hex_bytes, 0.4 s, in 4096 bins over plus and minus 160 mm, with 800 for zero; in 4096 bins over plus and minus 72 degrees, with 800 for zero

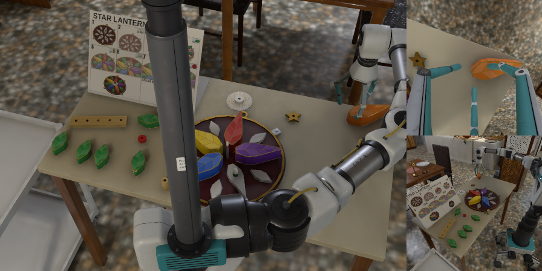R 454 1230 1099, 0 100 0, 88 0 -48, 74, tips 0 -43 200, 38 22 200, -37 22 199. Base. Camera 1304, -3 78 63, 100 4 0

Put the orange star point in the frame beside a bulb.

88B8D581D8017F876993E800800800800800800800800800800800800
